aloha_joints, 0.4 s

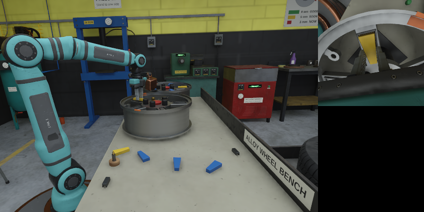R joints 15 -11 113 0 78 81, 523 -126 161, 0 0 -100, 99 -10 0, 24. Base. Camera -382 -809 435, 82 49 -28, 51 -86 -3
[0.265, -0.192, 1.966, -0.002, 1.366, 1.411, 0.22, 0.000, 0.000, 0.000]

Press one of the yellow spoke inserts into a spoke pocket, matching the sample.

[0.264, -0.187, 1.989, -0.001, 1.340, 1.411, 0.00, 0.000, 0.000, 0.000]
